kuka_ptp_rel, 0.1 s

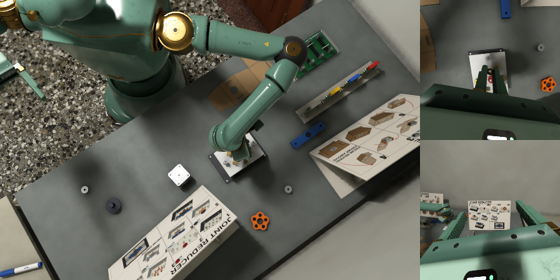R joints 111 44 -49 135 -131 70 20, 440 -32 520, 60 79 -14, 79 -57 22, 110. L joints 86 95 -84 128 -150 122 108, 330 495 111, -16 35 -92, 90 44 1, 13. Torso joints 203. Base. Camera 588 420 1241, -22 -4 -98, -18 98 0

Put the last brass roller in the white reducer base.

L: PTP_REL {A1 -0.18, A2 0.03, A3 -0.34, A4 0.32, A5 0.42, A6 -0.38, A7 1.41}
L: GRIP(0.0)
